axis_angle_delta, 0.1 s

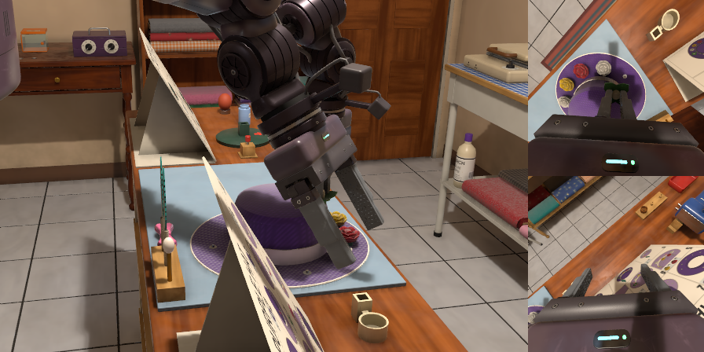R 611 -306 244, 52 -23 -82, -42 -91 -1, 89. L 599 49 153, 0 0 -100, -51 -86 0, 14. Base. Camera 517 -929 546, -1 93 -36, 100 2 2

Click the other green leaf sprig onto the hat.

right position: 0.0 0.1 0.0; rotation: -0.97 0.25 0.03 0.1
left position: -0.8 -1.5 -4.7; rotation: 0.05 -0.97 0.22 0.3; gripper: 0.6
base: 0.0 0.0 0.0
